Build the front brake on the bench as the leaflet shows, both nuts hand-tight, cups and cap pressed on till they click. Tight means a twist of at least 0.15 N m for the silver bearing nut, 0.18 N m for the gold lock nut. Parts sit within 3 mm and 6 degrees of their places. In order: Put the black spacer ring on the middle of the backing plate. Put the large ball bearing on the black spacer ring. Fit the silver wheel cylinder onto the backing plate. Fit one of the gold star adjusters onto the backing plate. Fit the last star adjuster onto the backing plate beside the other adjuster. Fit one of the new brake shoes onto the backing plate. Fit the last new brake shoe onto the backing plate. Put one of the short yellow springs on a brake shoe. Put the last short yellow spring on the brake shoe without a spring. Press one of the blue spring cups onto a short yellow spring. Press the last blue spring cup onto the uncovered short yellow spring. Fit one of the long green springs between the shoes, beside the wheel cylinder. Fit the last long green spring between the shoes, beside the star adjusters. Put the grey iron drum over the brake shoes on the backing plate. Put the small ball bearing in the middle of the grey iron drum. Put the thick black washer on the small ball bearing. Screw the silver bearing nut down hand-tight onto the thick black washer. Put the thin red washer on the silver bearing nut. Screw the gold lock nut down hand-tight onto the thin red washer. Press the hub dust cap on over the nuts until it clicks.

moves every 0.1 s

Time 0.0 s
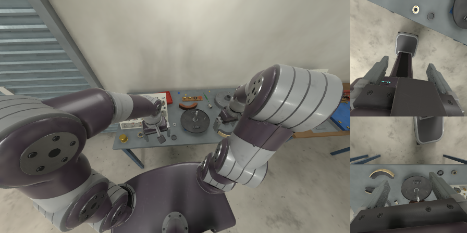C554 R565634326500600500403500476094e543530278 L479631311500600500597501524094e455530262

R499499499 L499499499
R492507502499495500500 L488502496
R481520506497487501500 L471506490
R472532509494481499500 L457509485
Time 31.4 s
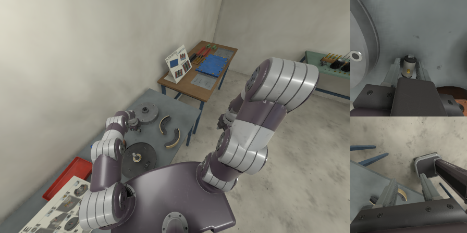C554 R567651326500600500516500401054e550535291 L420723370500600501489501401041e430618320

hold
hold
L500498499
L500494499
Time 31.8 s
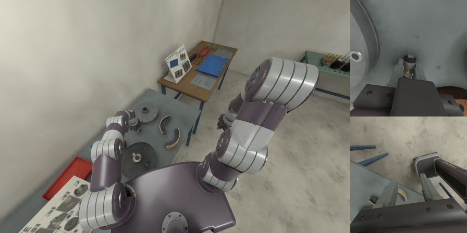C554 R567651326500600500516500401054e550535291 L420723370500600500489500401025e430618320

L500486499
L500474499
L500466498
L500474498
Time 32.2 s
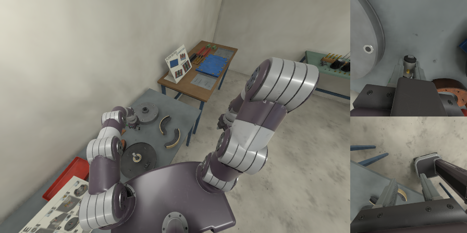C554 R567651326500600500516500401054e550535291 L420713370500600501489501401025e430609320

L500489498
hold
hold
hold
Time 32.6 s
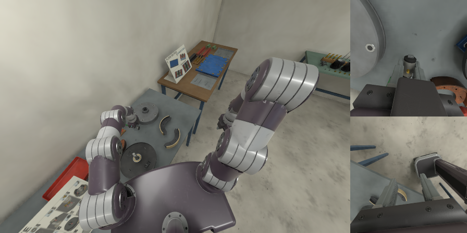C554 R567651326500600500516500401054e550535291 L420712370500600500489500401025e430607320

hold
L499494480500489500500
L498489461500478500500
L497486448500470500500
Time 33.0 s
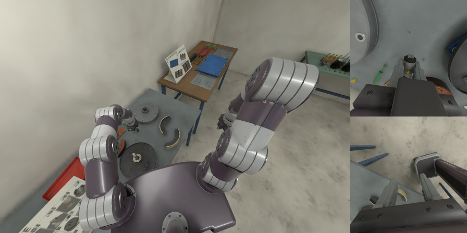C554 R567651325500600500516500401054e550535291 L420710360500600501510501400025e429599318

L497485443499467499500
L496485441499466499500
L496486442498466499500
L496486442498466500500
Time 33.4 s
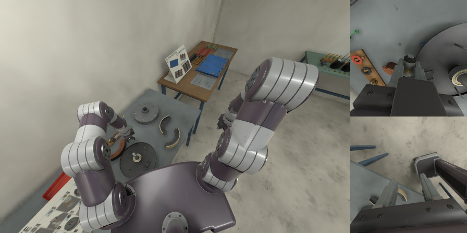C554 R567651326500600500516500401054e550535292 L418704337500600501556501417025e426584311

L497486443499467500500
L498488449499470499500
L498490457499475499500
L498493473499485500500
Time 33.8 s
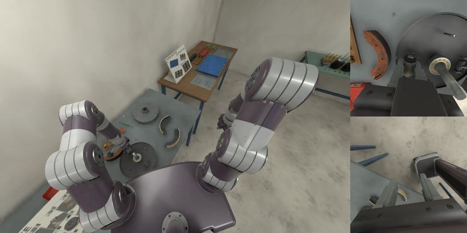C554 R567651326500600500516500401054e550535292 L417700320500600501582501443025e423574302

L499496488499494500500
L500499497
hold
hold
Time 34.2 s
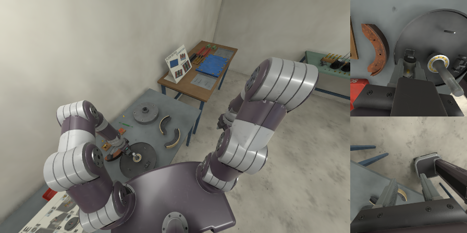C554 R567651326500600500516500401054e550535292 L417699317500600500585500447025e423574301

L500498498
L500499498500499500500
L500507499
L501515500
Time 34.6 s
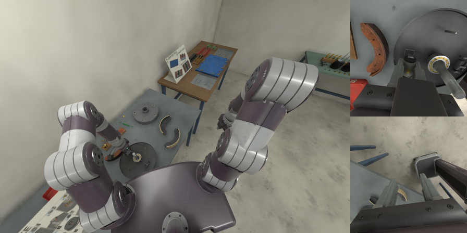C554 R567651326500600500516500401054e550535292 L417701317500600500585500448025e422575302

L502519500
L502517500500499500500
L501513499
L500509499
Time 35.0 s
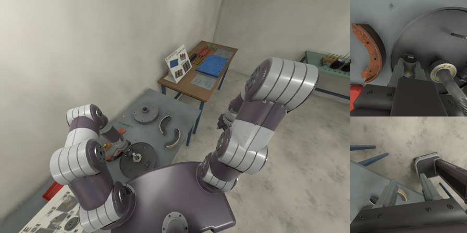C554 R567651326500600500516500401054e551535291 L417708317500600499586500448025e422582305

L500506498
L500504499
hold
hold
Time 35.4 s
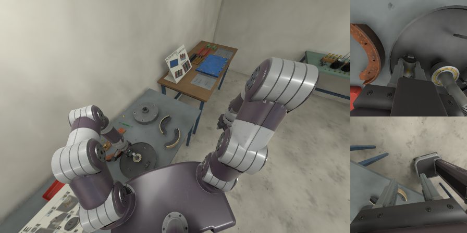C554 R567651326500600500516500401054e550535291 L417710317500600500586500448025e422584305

hold
L500499498500500500514
L500499498500500500507
hold
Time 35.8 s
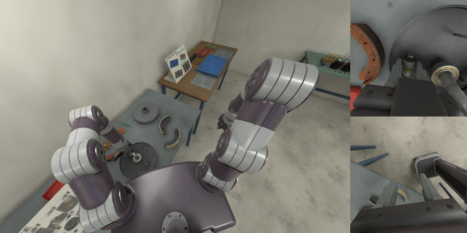C554 R567651326500600500516500401054e550535292 L417710317500600500586500448032e421584306

hold
hold
L500495500
L500489499
L500478499
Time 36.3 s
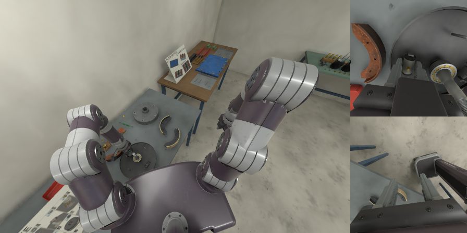C554 R567651326500600500516500401054e551535291 L417707317500600500586500448032e422582305

L497470499
L484472504
L469480508
L457486513
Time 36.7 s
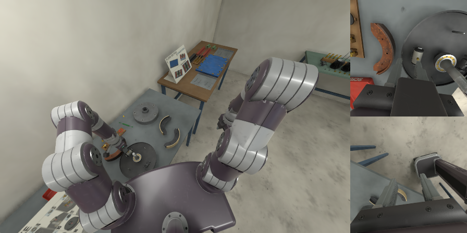C554 R567651326500600500516500401054e550535292 L411698319500600500586500449032e419573301

L450490515500500500504
L447497515
L448504514500501501497
L450513514
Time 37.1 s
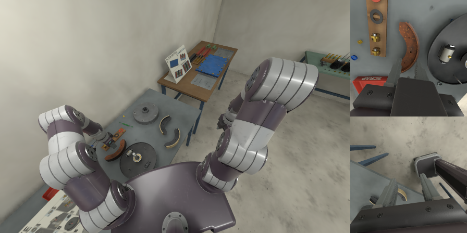C554 R567651326500600500516500401054e551535292 L390697326501600500585499448034e408577299

L451519514
L452524513
L454524513
L460522512
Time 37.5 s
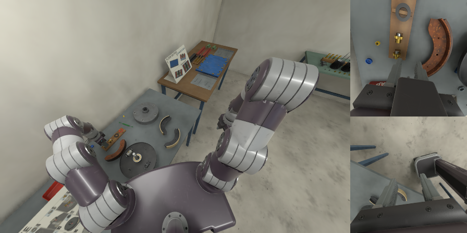C554 R567651326500600500516500401054e551535291 L368707333501600499585499448033e398593300

L467519509
L480511505
hold
hold
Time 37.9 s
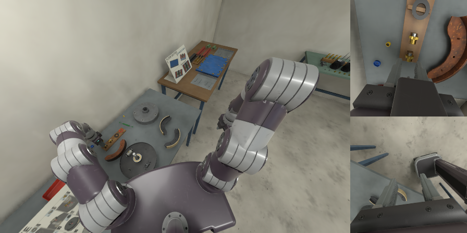C554 R568651326500600500516500401054e551535291 L361711335500600500585499448033e394603300

hold
hold
hold
L501500500
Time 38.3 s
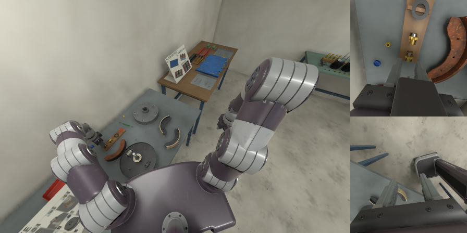C554 R567651326500600500516500401054e551535291 L361711335500600500585500448033e394603300

hold
L501499500
hold
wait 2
L502515501500497500500
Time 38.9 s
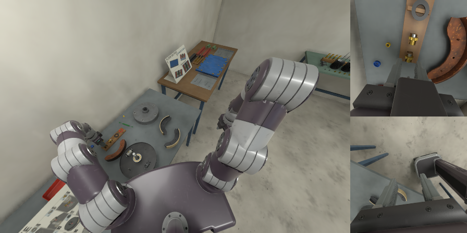C554 R567651326500600500516500401054e551535291 L361711335500600500585500448033e394603300

L503528503500494500500
L503526502501495500500
L501512501501498500500
hold
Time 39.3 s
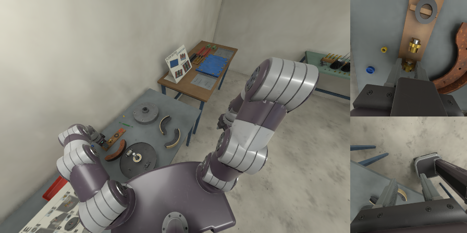C554 R567651326500600500516500401054e551535291 L362721336500600500588500453033e394612301

hold
L501499499500500500475
hold
hold
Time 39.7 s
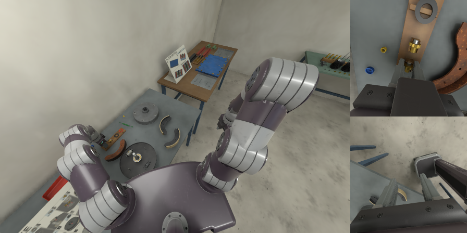C554 R567651326500600500516500401054e551535292 L362721336500600500588500453022e394612301

hold
L500498499
L500494499
L500487499
L501474499
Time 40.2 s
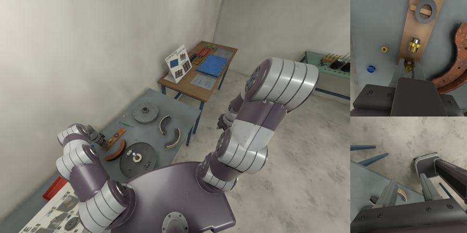C554 R567651326500600500516500401054e551535291 L362719336500600500588500453022e394610301

L501467499
L501475499
hold
hold
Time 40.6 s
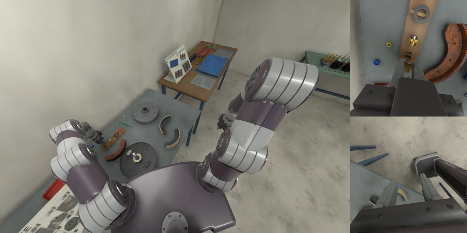C554 R567651326500600500516500401054e551535292 L362710336500600500588500453022e394601300

hold
L511496490502487502500
L523492480504474503500
L530490474505468503500
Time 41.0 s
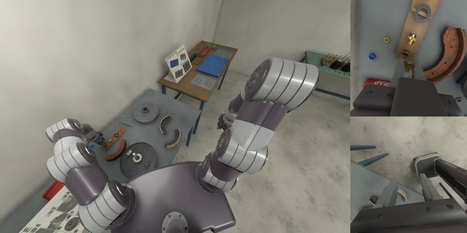C554 R568651326500600500516500401054e551535291 L367708332497600503595503470022e397595299

L530490473505468502500
L529491474505468501500
L529491475506467500500
L529491475506467499500
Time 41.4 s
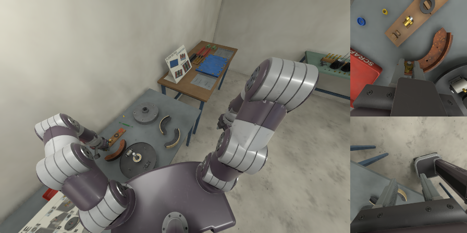C554 R567651326500600500516500401054e551535292 L378704322492599509598507517022e401583295

L529491474507467499500
Re500501500 L529491473507468499500e511483492
L529491474507468498500e512485492
Re500501500 L530491474507468497500e511487493
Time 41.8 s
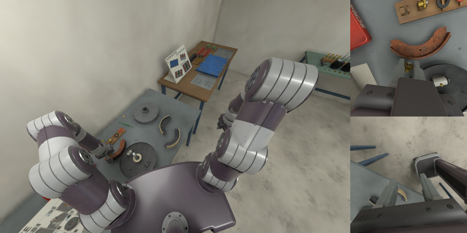C554 R567651326500600500516500401054e551535292 L390701311487598514579501561022e406576292

L530492474506468496500
L530492473505468494500
L530492474505468493500
L530492473505467493500
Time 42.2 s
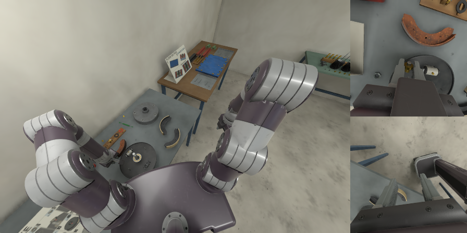C554 R567651326500600500516500401054e550535292 L402697301487598516543491590022e411571289

L530492473504467493500
L532493475502468492500
L535494478500468491500
L537496483499468490500
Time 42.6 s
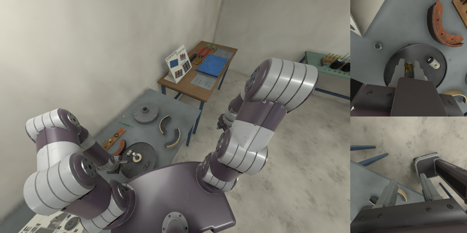C554 R567651326500600500516500401054e550535292 L416694290490599514495486599022e417568289

L539499488499468490500
L540502494498468491500
L541504500497467492500
L541506506497467493500
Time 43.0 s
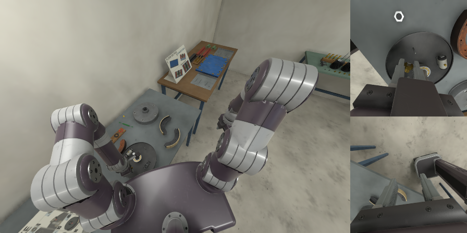C554 R567651326500600500516500401054e550535292 L432694287496600507449492585022e431569295

L539508510497468494500
L536508512496469495500
L531507511496472497500
L519504506497483498500
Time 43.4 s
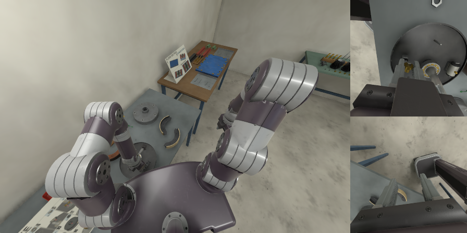C554 R567651326500600500516500401054e550535291 L447698291499600501417499555022e447571300

L508502503499493498500
hold
hold
L500499500500500500500
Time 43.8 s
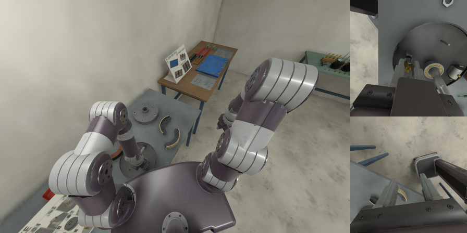C554 R567651326500600500516500401054e550535292 L449698292501600500413501550022e448572300

hold
hold
L499514499501499500500
L499526499501497500500
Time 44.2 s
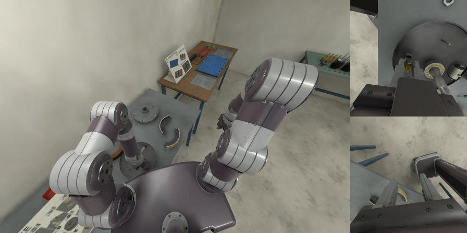C554 R567651326500600500516500401054e550535292 L449700292501600500413501549022e448574302

L499525499
L500516500
L500508500
L500504499
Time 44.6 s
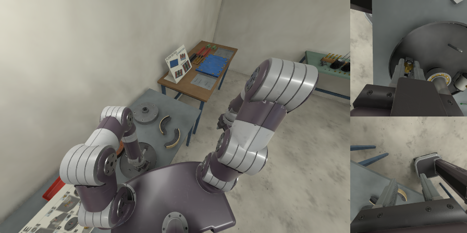C554 R567651326500600500516500401054e550535291 L449708292501600500412500547022e449582305

L499503499
L499503499
L499502499
hold
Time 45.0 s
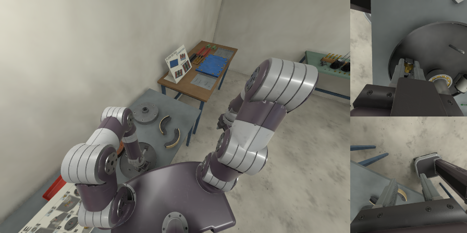C554 R567651326500600500516500401054e550535292 L449710292501600500412500547022e449583305

hold
L500501499500500500515
L500501499500500500507
hold
hold
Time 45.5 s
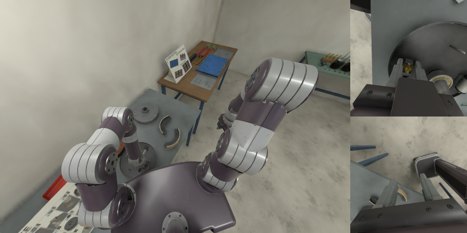C554 R567651326500600500516500401054e550535292 L449710292500600500412500547029e449584305

L499497499
L499492499
L500484499
L500473499
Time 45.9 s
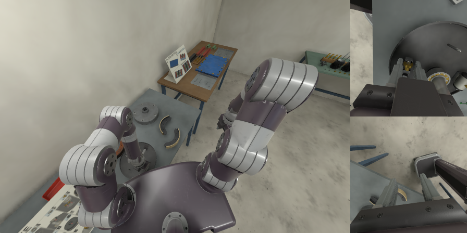C554 R567651326500600500516500401054e550535292 L449708292500600500412500547029e449580304

L491471496
L474479491
L459486488500501501500
L450488487
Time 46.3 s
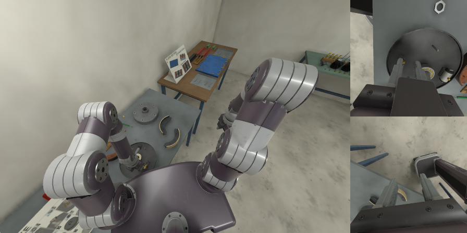C554 R567651326500600500516500401054e550535292 L440697290501600501412500548029e437571299

L446489491499500501504
L445493499499500501500
L447497511499501501500
L453503523
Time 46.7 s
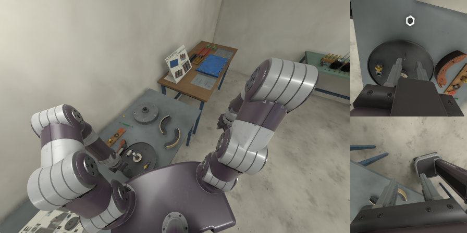C554 R567651326500600500516500401054e551535292 L418694290501600500413501549033e417567291

Re500500499 L459507532e478509509
Re500500498 L465509536500501501500e479511519
Re500500498 L469509535e477511526
L474509530
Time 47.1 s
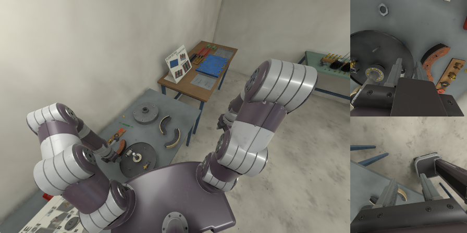C554 R567652326500600500516500401054e550535291 L404697302500600499413501550033e408571297

L477509525
L479508523
L475508529
L470510536500501501500
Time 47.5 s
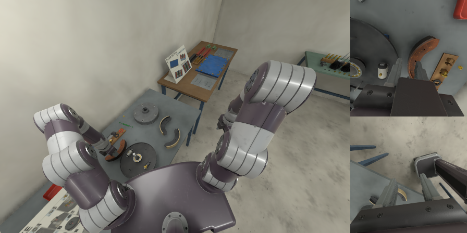C554 R567652326500600500516500401054e550536291 L393703316500600499413501550033e404578301

L465511541
L465511541501501500500
L465511541501501500500
L466511539
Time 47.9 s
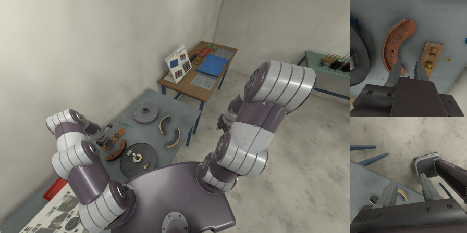C554 R567652326500600500516500401054e551536291 L379708333501600499414501551033e400590304

L469510536501501501500
L473509532
L483506520
L494502508
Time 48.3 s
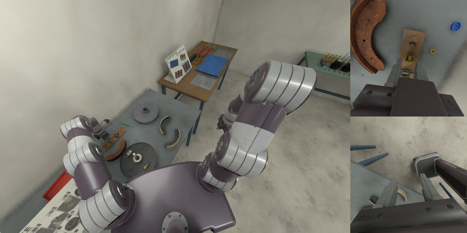C554 R567652326500600500516500401054e551536291 L369712345501600499414501552033e398605307

hold
L501499499
hold
hold
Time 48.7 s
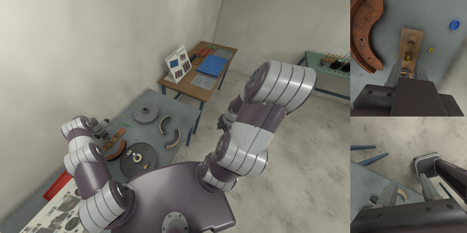C554 R567652326500600500516500401054e550536291 L368712346500600500414500552033e398605307

L503515502
L504528503501500500500
L504524502
L501511501
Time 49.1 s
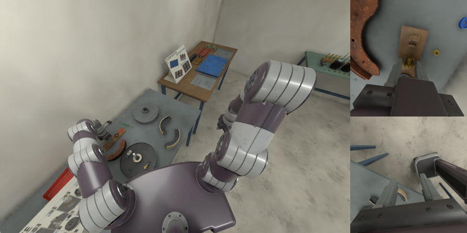C554 R567652326500600500516500401054e551536291 L369720347500600500414500552033e399614307

L501504499
hold
L501499499
L500498500500500500475
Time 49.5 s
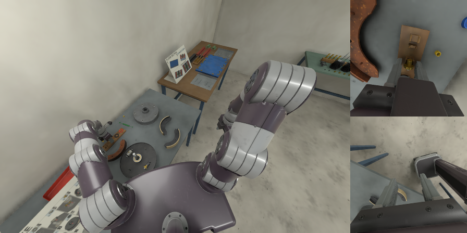C554 R567652326500600500516500401054e550536291 L369722347500600500414500552033e399615307

hold
hold
hold
hold
L501494499
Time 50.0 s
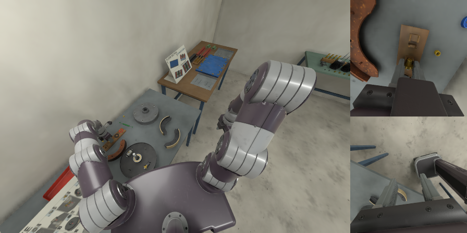C554 R567652326500600500516500401054e550536291 L369721347500600500414500552022e399615307

L501487499
L501474499
L500467499
L500475499
